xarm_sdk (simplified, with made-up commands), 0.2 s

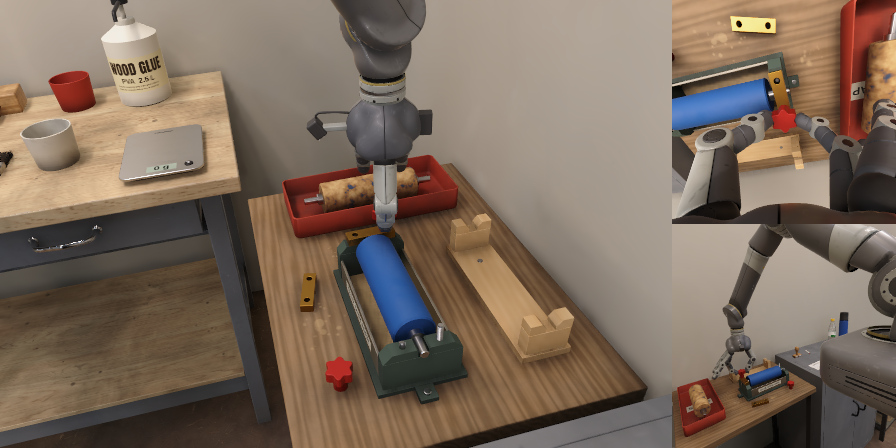R 625 132 122, 0 0 -100, 33 94 0, 27, tips 0 -26 175, 30 117 164, 0 24 177, -30 117 163. Base. Camera 389 -478 564, 21 79 -58, 95 -30 -7
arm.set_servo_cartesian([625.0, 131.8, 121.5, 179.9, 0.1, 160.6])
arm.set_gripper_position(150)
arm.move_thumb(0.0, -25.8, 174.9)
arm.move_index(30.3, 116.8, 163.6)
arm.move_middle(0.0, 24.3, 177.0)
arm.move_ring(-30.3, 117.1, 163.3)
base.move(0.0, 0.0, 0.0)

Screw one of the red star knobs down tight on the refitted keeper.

arm.set_servo_cartesian([625.2, 132.0, 122.4, 179.9, 0.1, 134.1])
arm.set_gripper_position(67)
arm.move_thumb(0.0, 1.5, 163.2)
arm.move_index(30.3, 108.8, 169.6)
arm.move_middle(0.0, -15.6, 157.2)
arm.move_ring(-30.3, 109.1, 169.3)
